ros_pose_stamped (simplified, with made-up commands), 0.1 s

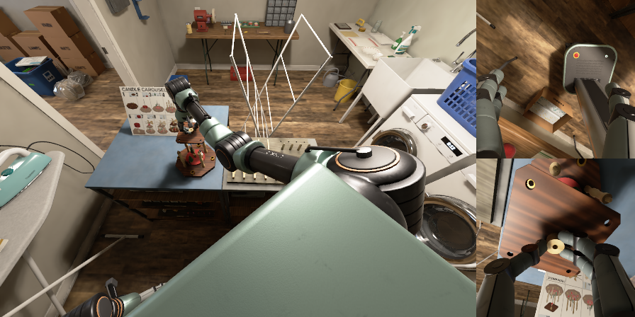R 692 -202 1042, 16 -3 -99, 19 98 1, 13, tips 0 -18 145, 12 11 146, -12 12 146. L 225 257 924, 0 4 -100, -3 -100 -4, 126, tips 0 75 145, 12 -74 147, -12 -74 147. Base. Camera 110 -43 1597, 45 -35 -82, -61 -79 0
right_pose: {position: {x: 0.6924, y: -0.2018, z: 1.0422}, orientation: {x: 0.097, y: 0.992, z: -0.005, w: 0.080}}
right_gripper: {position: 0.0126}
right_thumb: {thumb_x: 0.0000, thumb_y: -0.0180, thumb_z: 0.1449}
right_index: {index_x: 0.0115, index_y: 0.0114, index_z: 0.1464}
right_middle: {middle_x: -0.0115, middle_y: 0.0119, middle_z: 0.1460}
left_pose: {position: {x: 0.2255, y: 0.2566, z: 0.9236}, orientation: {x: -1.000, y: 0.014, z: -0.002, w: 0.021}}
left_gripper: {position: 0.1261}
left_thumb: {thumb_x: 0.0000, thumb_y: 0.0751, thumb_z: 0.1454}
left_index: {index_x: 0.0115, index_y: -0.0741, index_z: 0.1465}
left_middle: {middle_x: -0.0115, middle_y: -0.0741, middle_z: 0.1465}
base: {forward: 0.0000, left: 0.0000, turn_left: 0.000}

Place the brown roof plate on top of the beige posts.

right_pose: {position: {x: 0.6869, y: -0.1773, z: 1.0391}, orientation: {x: 0.097, y: 0.992, z: -0.005, w: 0.080}}
right_gripper: {position: 0.0000}
right_thumb: {thumb_x: 0.0000, thumb_y: -0.0052, thumb_z: 0.1398}
right_index: {index_x: 0.0115, index_y: 0.0021, index_z: 0.1430}
right_middle: {middle_x: -0.0115, middle_y: 0.0000, middle_z: 0.1410}
left_pose: {position: {x: 0.2254, y: 0.2567, z: 0.9236}, orientation: {x: -1.000, y: 0.014, z: -0.002, w: 0.020}}
base: {forward: 0.0001, left: 0.0000, turn_left: 0.000}
